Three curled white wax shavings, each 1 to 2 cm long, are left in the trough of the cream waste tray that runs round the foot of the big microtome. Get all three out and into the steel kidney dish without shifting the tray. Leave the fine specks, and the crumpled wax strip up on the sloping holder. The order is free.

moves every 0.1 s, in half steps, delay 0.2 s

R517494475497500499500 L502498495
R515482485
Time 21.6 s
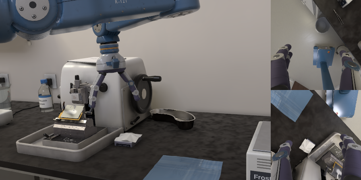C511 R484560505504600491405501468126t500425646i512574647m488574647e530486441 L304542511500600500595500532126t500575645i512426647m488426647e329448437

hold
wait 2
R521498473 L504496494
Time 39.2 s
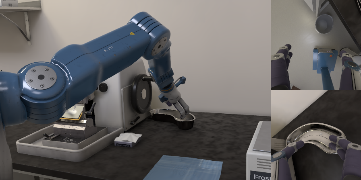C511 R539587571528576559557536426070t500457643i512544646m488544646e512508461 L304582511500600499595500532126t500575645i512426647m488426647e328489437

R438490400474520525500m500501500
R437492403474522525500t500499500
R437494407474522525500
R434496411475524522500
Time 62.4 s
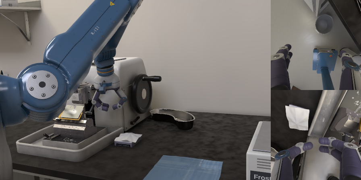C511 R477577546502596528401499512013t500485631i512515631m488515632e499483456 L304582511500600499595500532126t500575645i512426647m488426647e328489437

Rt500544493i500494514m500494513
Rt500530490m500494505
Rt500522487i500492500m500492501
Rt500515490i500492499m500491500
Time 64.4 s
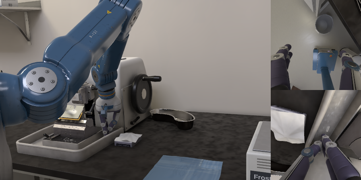C511 R476597546502596527401499512000t500519643i512523658m488522658e496490465 L304582511500600499595500532126t500575645i512426647m488426647e328489437

R501496482t500518483
R497498484t500517483
R492498486i500492499m500492499
R492498486t500517482
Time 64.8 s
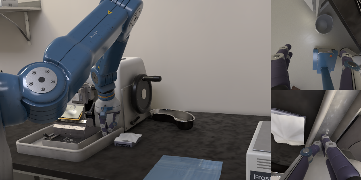C511 R476598545502596528401499512000t500519642i512522658m488522658e496490464 L304582511500600499595500532126t500575645i512426647m488426647e328489437

R495496483t500517483
R502492484
R507484490t500518482
R509482496
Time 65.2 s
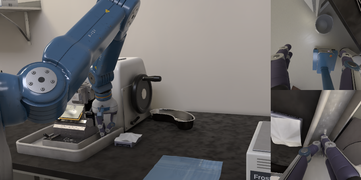C511 R473598544502596528401499512000t500517642i512521658m488520658e495489465 L304582511500600499595500532126t500575645i512426647m488426647e328489437

R508486494
hold
Rt500517484
hold
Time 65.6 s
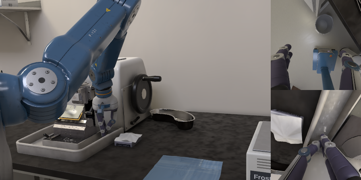C511 R474595545502596527401499512000t500516641i512520657m488520657e495488464 L304582511500600499595500532126t500575645i512426647m488426647e328489437

R507488490
R507468490
R504458489499494498500
R503462488496486495500
R503474488493478494500t500519483
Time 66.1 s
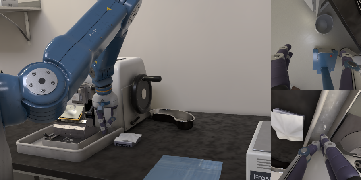C511 R474591545502596528401499511000t500516642i512520657m488519657e496488463 L304582512500600499595500532126t500575645i512426647m488426647e328489437

R502482490493470494500t500517484
R501488488490466493500t500521481
R499490487490466493500t500519483
R499492487490466493500
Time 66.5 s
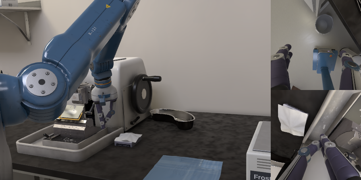C511 R473587544501597524400503493000t500516641i512520657m488519657e496485461 L304582511500600499595500532126t500575645i512426647m488426647e328489437

R498494486493466494500
R498496486491464495500
R499496487492464497500
R497496488492464497500t500520482
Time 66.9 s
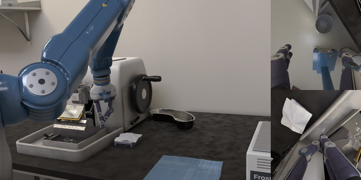C511 R472586543500598518405506469000t500517642i512520657m488519657e493484462 L304582511500600499595500532126t500575645i512426647m488426647e328489437

R496496486492466497500t500519483
R497496488492466497500t500518483
R497496488492464497500t500517484
R497498488495464498500
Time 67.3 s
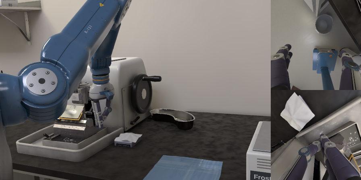C511 R470585542498599513416505446000t500517642i512520657m488520657e491484463 L304582511500600499595500532126t500575645i512426647m488426647e328489437

R497502488495466498500
R499504487493466499500t500520482
R500506489494470501500t500520483
R503506492496474500500t500519483
